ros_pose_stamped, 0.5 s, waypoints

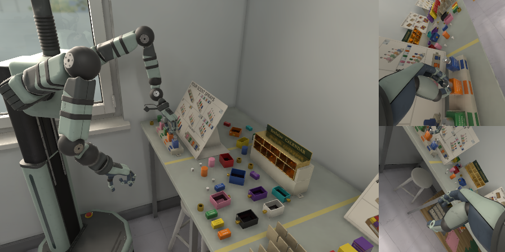R 384 -239 100, 0 -1 -100, 74 68 -1, 48, tips 13 9 105, 20 69 105, 6 70 105, -8 33 55. L 463 233 81, 0 0 -100, -91 42 0, 10, tips 12 -27 104, 21 -51 105, 5 -49 104, -9 -36 47. Base. Camera 710 -904 708, -11 88 -46, 99 14 2
right_pose: {position: {x: 0.3835, y: -0.2391, z: 0.1002}, orientation: {x: -0.403, y: -0.915, z: 0.003, w: 0.000}}
right_gripper: {position: 0.0479}
right_thumb: {thumb_x: 0.0129, thumb_y: 0.0088, thumb_z: 0.1046}
right_index: {index_x: 0.0204, index_y: 0.0690, index_z: 0.1054}
right_middle: {middle_x: 0.0058, middle_y: 0.0697, middle_z: 0.1055}
right_ring: {ring_x: -0.0084, ring_y: 0.0335, ring_z: 0.0551}
left_pose: {position: {x: 0.4628, y: 0.2333, z: 0.0814}, orientation: {x: 0.537, y: -0.844, z: 0.000, w: 0.002}}
left_gripper: {position: 0.0104}
left_thumb: {thumb_x: 0.0120, thumb_y: -0.0273, thumb_z: 0.1037}
left_index: {index_x: 0.0209, index_y: -0.0515, index_z: 0.1052}
left_middle: {middle_x: 0.0054, middle_y: -0.0491, middle_z: 0.1045}
left_ring: {ring_x: -0.0088, ring_y: -0.0363, ring_z: 0.0472}
base: {forward: 0.0000, left: 0.0000, turn_left: 0.000}

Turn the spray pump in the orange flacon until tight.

right_pose: {position: {x: 0.3837, y: -0.2394, z: 0.0998}, orientation: {x: -0.401, y: -0.916, z: 0.003, w: 0.000}}
right_gripper: {position: 0.0484}
right_thumb: {thumb_x: 0.0130, thumb_y: 0.0089, thumb_z: 0.1046}
right_index: {index_x: 0.0203, index_y: 0.0684, index_z: 0.1054}
right_middle: {middle_x: 0.0058, middle_y: 0.0698, middle_z: 0.1055}
right_ring: {ring_x: -0.0084, ring_y: 0.0336, ring_z: 0.0549}
left_pose: {position: {x: 0.4648, y: 0.2321, z: 0.0814}, orientation: {x: 0.080, y: -0.997, z: 0.002, w: 0.004}}
left_gripper: {position: 0.0000}
left_thumb: {thumb_x: 0.0135, thumb_y: -0.0344, thumb_z: 0.1017}
left_index: {index_x: 0.0187, index_y: -0.0446, index_z: 0.1033}
left_middle: {middle_x: 0.0054, middle_y: -0.0474, middle_z: 0.1040}
left_ring: {ring_x: -0.0088, ring_y: -0.0356, ring_z: 0.0475}
base: {forward: 0.0006, left: -0.0001, turn_left: 0.000}
